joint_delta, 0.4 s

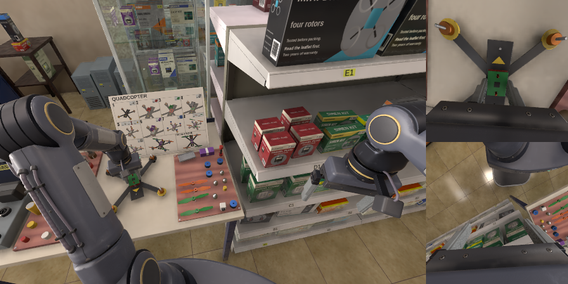R joints -18 -7 3 108 -18 87 23, 307 -204 305, 0 0 -100, 0 100 0, 110. L joints 23 27 -13 102 -16 41 14, 395 442 40, 0 0 -100, -60 80 0, 39. Torso joints 542. Base. Camera 51 19 701, 68 16 -72, 23 -97 0

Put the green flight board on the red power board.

R500501500500500500500500 L500502500499500500500510
